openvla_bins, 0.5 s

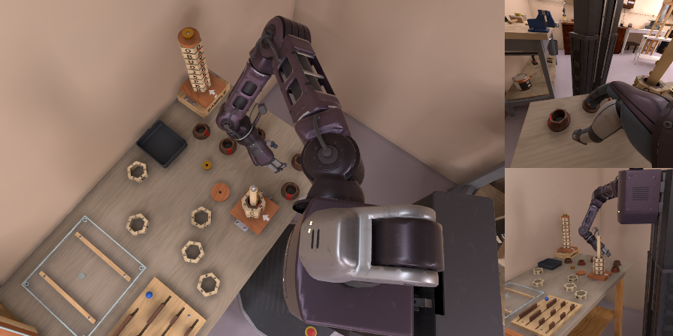R 76 -36 1060, 55 9 83, 30 90 -30, 51, tips 13 8 105, 20 73 106, 5 71 106, -9 33 55, -18 32 50. Base. Camera 1083, 0 -32 -95

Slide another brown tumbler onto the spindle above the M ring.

177 130 154 127 117 96 168 128 128 128 128 128 128 128 128 128 128 128 128 128 128 128 128 128 128
